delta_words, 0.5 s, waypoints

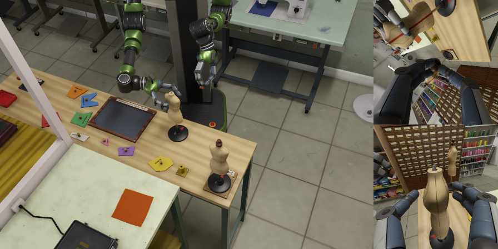R -154 1092 1031, 76 17 -62, -63 0 -78, 66, tips 0 -42 146, 12 41 147, -12 41 147. L -9 1057 1093, -25 63 -74, 82 54 19, 6, tips 0 13 145, 12 -10 146, -12 -10 147. Base. Camera 1338, -6 78 63, 100 8 0

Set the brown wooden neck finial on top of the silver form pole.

R right 0t500500500i500500500m500500500 L left 83 up 42 near 44 tipaway 14 cw 24 tipright 20 close 6t500493498i500506498m500507498 B500500500
